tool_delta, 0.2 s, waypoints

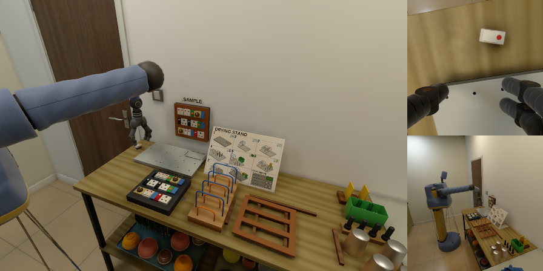R -409 631 1157, 0 100 1, 58 0 81, 70, tips 0 -47 177, 15 45 178, -15 45 178. Base. Camera 738, 1 45 89, 100 -2 0

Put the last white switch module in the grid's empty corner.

R574526530501500508501t500500500i500500500m500500501 B500500500
